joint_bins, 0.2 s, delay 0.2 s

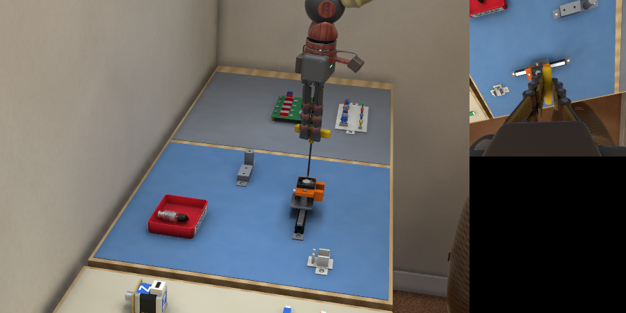R joints -24 2 25 92 0 60 21, 517 214 192, 1 0 -100, 5 -100 0, 14. Torso joints 136. Camera 54 1682 844, 36 -83 -43, -91 -42 4

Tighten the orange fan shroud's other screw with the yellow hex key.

128 128 128 128 129 128 37 1 128
